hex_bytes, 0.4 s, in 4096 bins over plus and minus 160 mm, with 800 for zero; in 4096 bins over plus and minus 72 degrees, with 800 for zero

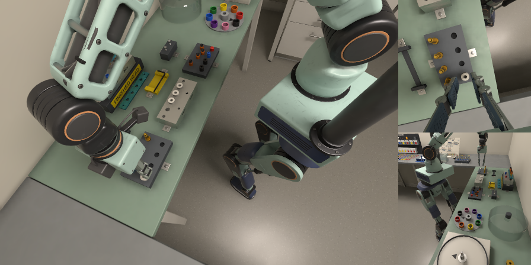R -180 487 135, 0 100 0, 93 0 -38, 31. Camera 1430, -5 90 44, 100 5 0

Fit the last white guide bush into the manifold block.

7BF80E8BF800800800C6C
